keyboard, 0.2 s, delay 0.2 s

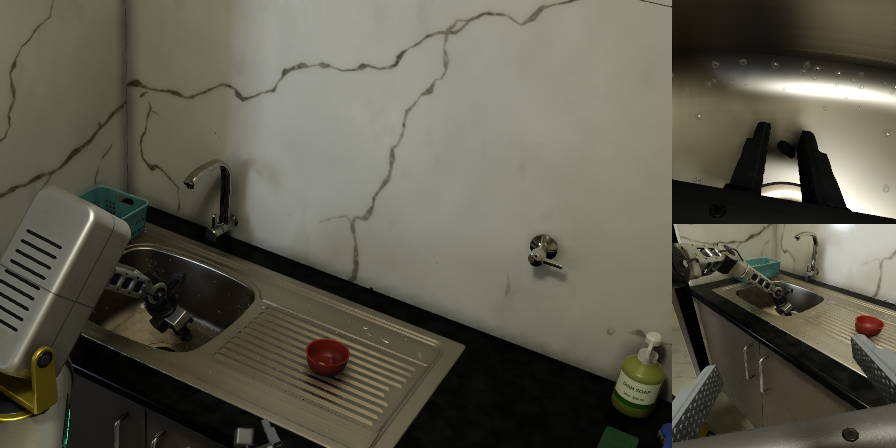R -64 940 1001, -26 22 94, 91 -26 32, 110. L -244 1340 1795, 31 87 39, 78 0 -63, 25. Camera 2021, 5 48 87, 99 -10 0

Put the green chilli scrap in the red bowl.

L> d1 r3 s1 k1 q7
